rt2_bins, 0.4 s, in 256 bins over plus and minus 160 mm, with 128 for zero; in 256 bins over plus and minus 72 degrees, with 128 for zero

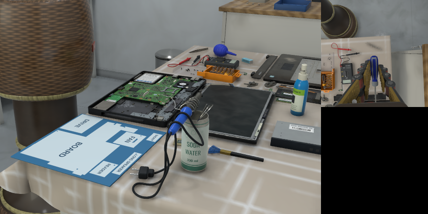R 706 248 267, -17 7 -98, 46 89 -2, 20. Base. Camera 417 -1443 457, 2 92 -39, 100 -2 1

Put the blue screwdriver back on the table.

0 134 138 130 128 128 133 228 128 128 128
